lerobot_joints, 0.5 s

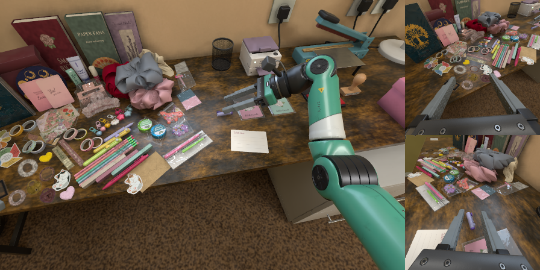R joints 33 59 58 -126 97 -62, 559 -323 47, 56 60 -57, 73 -68 0, 38. L joints 25 61 68 -129 98 -48, 580 268 95, 58 -58 -58, -70 -71 0, 80. Torso joints 70. Base. Camera 260 -39 466, 48 -31 -82, -54 -84 0
{"right_j1.pos": 32.5, "right_j2.pos": 59.3, "right_j3.pos": 57.6, "right_j4.pos": -125.6, "right_j5.pos": 97.4, "right_j6.pos": -62.0, "right_grip.pos": 48, "left_j1.pos": 25.4, "left_j2.pos": 60.6, "left_j3.pos": 67.6, "left_j4.pos": -129.1, "left_j5.pos": 98.0, "left_j6.pos": -48.3, "left_grip.pos": 100, "t1.pos": 70.3, "forward.pos": 0.0, "left.pos": 0.0, "turn_left.pos": 0.0}

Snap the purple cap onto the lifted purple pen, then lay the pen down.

{"right_j1.pos": 31.9, "right_j2.pos": 56.4, "right_j3.pos": 54.7, "right_j4.pos": -126.3, "right_j5.pos": 93.5, "right_j6.pos": -66.3, "right_grip.pos": 48, "left_j1.pos": 25.4, "left_j2.pos": 60.6, "left_j3.pos": 67.5, "left_j4.pos": -129.1, "left_j5.pos": 97.9, "left_j6.pos": -48.3, "left_grip.pos": 100, "t1.pos": 70.3, "forward.pos": 0.0, "left.pos": 0.2, "turn_left.pos": 0.0}
